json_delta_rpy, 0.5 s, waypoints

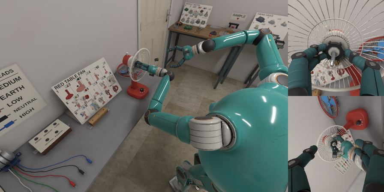R 582 -22 326, 62 59 -51, -70 13 -70, 89, tips 0 -54 146, 12 53 147, -12 52 147. L 692 164 270, 88 48 0, 39 -71 -59, 39, tips 0 29 145, 12 -28 146, -12 -27 146. Base. Camera -34 554 796, 60 -36 -71, -50 -87 2

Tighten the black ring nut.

{"right": {"position": {"x": 0.0, "y": 0.1, "z": 0.1}, "thumb": {"thumb_x": 0.0, "thumb_y": -0.2, "thumb_z": 0.0}, "index": {"index_x": 0.0, "index_y": -0.2, "index_z": -0.2}, "middle": {"middle_x": 0.0, "middle_y": 0.1, "middle_z": -0.2}}, "left": {"position": {"x": -0.3, "y": 0.7, "z": 0.7}, "rotation": {"roll": 50.1, "pitch": 22.7, "yaw": 10.7}, "grip": 0.19, "thumb": {"thumb_x": 0.0, "thumb_y": -20.8, "thumb_z": -7.2}, "index": {"index_x": 0.0, "index_y": 15.4, "index_z": -3.9}, "middle": {"middle_x": 0.0, "middle_y": 13.8, "middle_z": -3.5}}}
